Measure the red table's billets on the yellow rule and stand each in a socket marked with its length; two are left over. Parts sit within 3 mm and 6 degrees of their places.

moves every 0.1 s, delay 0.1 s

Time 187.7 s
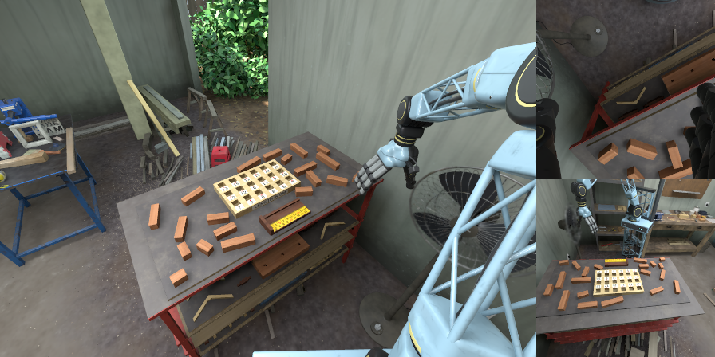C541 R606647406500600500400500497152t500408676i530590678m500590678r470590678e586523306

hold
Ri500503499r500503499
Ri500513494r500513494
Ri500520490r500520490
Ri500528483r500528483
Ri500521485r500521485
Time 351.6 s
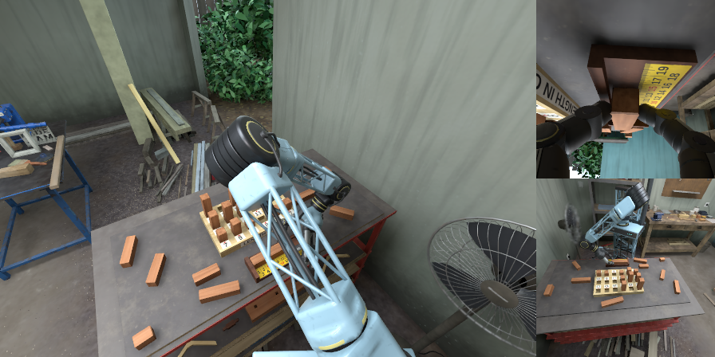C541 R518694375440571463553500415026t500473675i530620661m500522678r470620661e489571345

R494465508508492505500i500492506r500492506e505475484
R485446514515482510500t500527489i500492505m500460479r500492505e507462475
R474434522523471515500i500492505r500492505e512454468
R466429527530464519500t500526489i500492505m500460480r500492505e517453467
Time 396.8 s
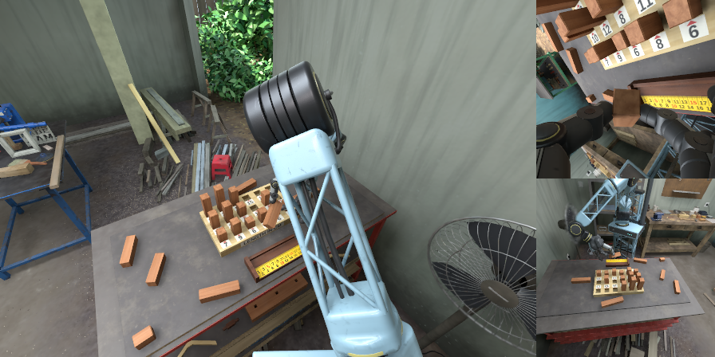C541 R511658396440571462576565501025t500475675i530600674m500524678r470603673e510544334

R505501538529467518500t500524490i500496502r500497501e521513523
R505501538530466519500i500497501r500496502e521514523
R506501538530466519500r500495502e522515523
R506501539530465519500e522517523
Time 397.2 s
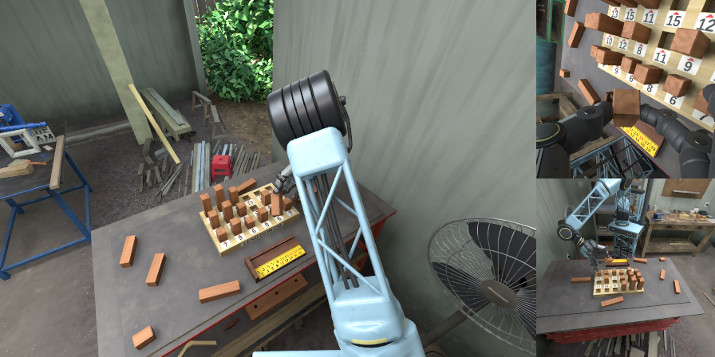C541 R513658412440571462542568561025t500475675i530596676m500524678r470599675e519549343

R505500540530465519500e523519523
R505501539530465519500e523521523
R505504539530465519500e523523523
R505507538530466518500e523525523
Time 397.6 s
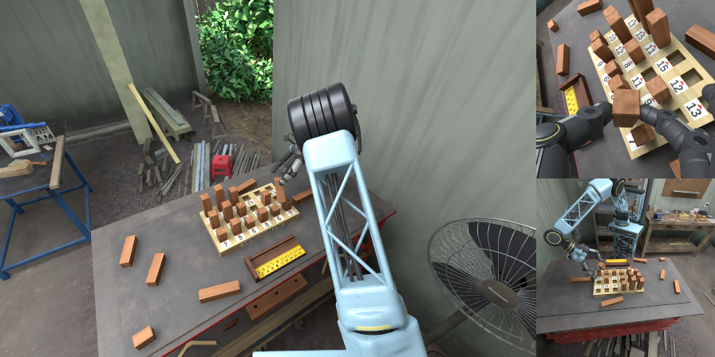C541 R515659428440570461486538591025t500475675i530595676m500524678r470595676e528557353

R504518532525472516500e519528522
R503527524519479512500
R502527513511488507500
R500518505
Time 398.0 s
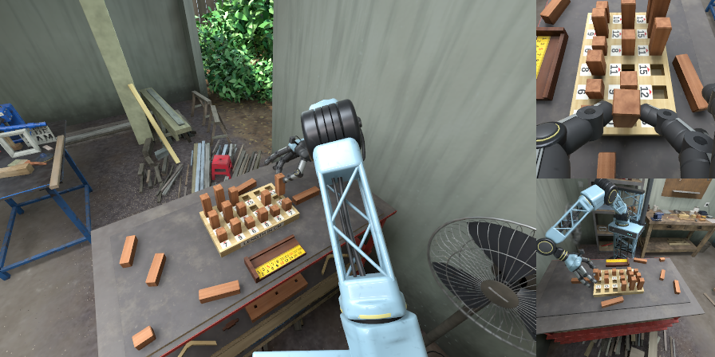C541 R517666440440571462448502585025t500475675i530595676m500524678r470595676e536569362

R500509500
R500503500
hold
hold
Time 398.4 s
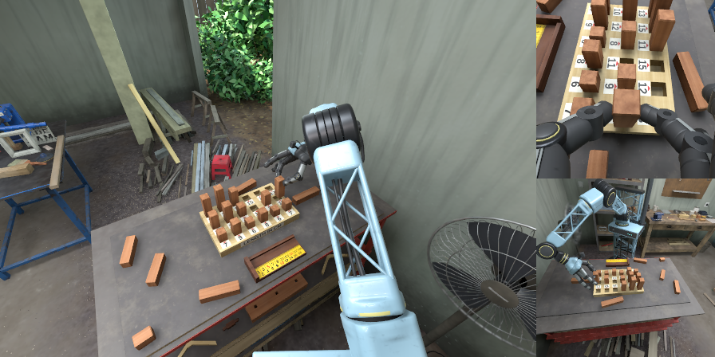C541 R517670441440571462446500584025t500475675i530595676m500524678r470595676e537572364

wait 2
R496500497501501501500
R493501494502501501500
R493502495
R497504498
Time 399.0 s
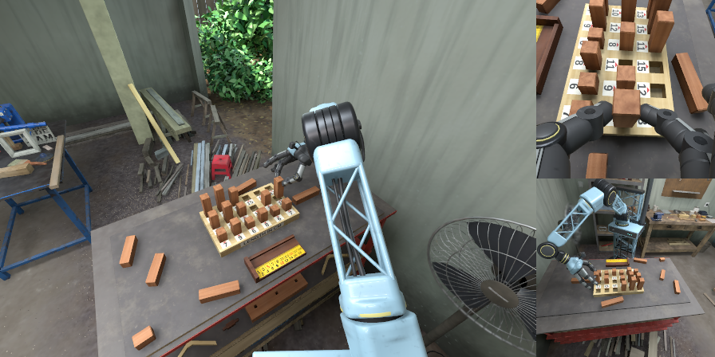C541 R515670440439570464447498585025t500475675i530595676m500524678r470595676e536570363

R500506500
R501505500
R500505500
R500507500
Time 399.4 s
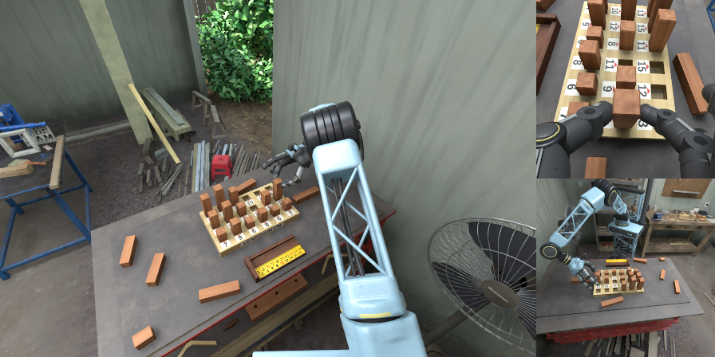C541 R515672439439571464447498585025t500475675i530595676m500524678r470595676e536570363

R500508500
R500508500
hold
hold
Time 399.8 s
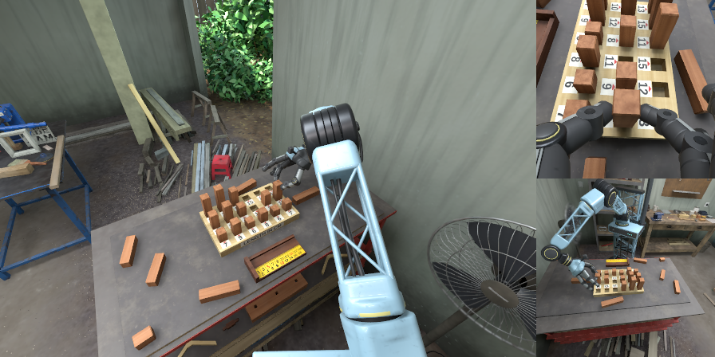C541 R515675439439571464447498585025t500475675i530595676m500524678r470595676e536572364

hold
R501500500
hold
hold
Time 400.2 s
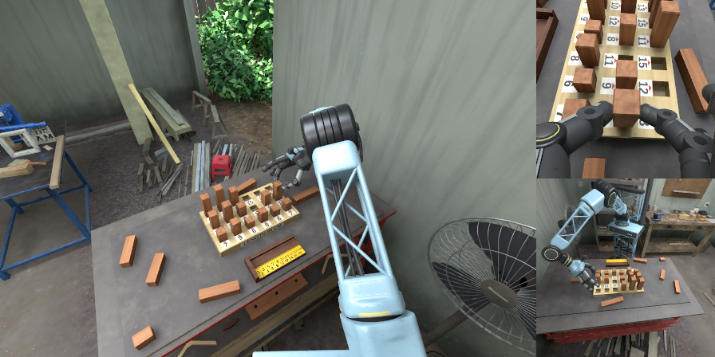C541 R515676439439571464447498585025t500475675i530595676m500524678r470595676e536572364

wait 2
R501506500t500513496m500479493
R501511500t500499500m500499500
R500510500m500501500
hold
